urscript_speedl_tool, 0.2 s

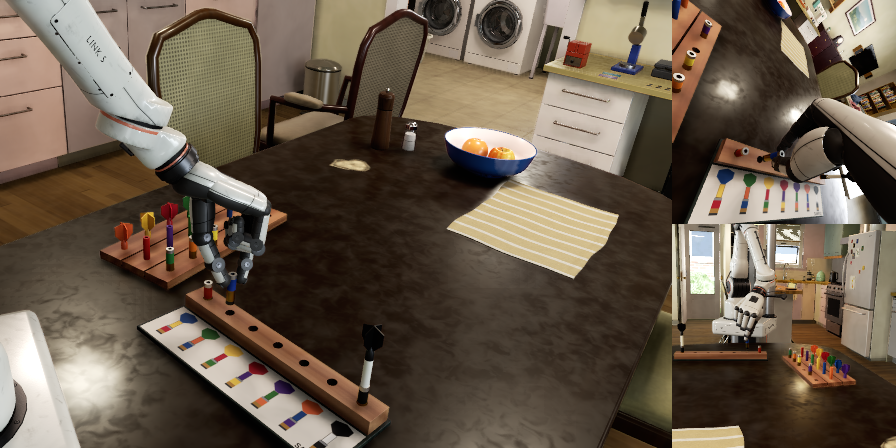R -103 551 891, 13 97 -21, 86 -1 51, 1, tips 22 50 177, 23 80 179, 9 64 89, -15 61 79, -31 60 72. Camera 659, 5 45 89, 99 -11 0

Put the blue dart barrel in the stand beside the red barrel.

speedl(in_tool([0.002, -0.003, 0.024, -0.14, -0.01, -0.01]), a=5)
rq_move(255)
set_thumb([0.000, 0.000, 0.000])
set_index([0.000, 0.000, 0.000])
set_middle([0.000, 0.000, 0.000])
set_ring([0.000, 0.000, 0.000])
set_little([0.000, 0.000, 0.000])
